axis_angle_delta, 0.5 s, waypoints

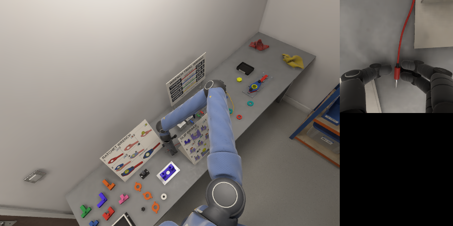R 582 -442 802, 0 0 -100, -94 35 0, 19, tips 0 -21 159, 15 20 160, -15 20 160. Base. Camera 105 -117 2245, 40 -35 -85, -81 -57 -14

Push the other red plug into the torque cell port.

position: -0.1 0.0 -0.2; rotation: -0.89 -0.15 0.43 0.1; gripper: 0.7; thumb: 0.0 0.4 0.0; index: 0.0 -0.8 0.0; middle: 0.0 -0.7 0.0
base: 0.0 0.0 0.0
